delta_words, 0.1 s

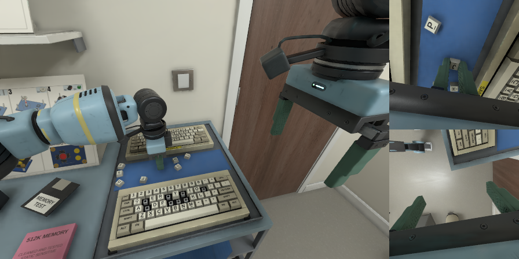R 175 171 190, 0 100 -1, -22 0 97, 110. L -113 379 352, 0 100 -1, -25 1 97, 17. Camera 402, 0 57 82, 100 0 0

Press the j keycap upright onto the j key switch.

R right 0 L up 1 close 7
